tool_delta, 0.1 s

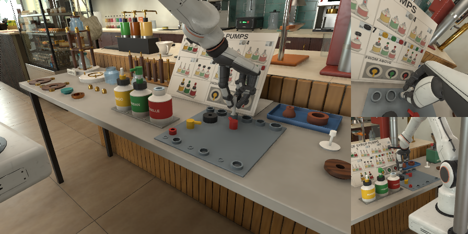R 185 280 722, 0 100 0, 95 0 31, 1, tips 22 55 176, 34 77 178, 9 78 178, -14 57 91, -30 56 82. Base. Camera 338, -2 41 91, 100 4 0

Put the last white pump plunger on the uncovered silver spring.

R499500489500500500499t500504499i499497499m500497499r500500496l501501496 B500500500
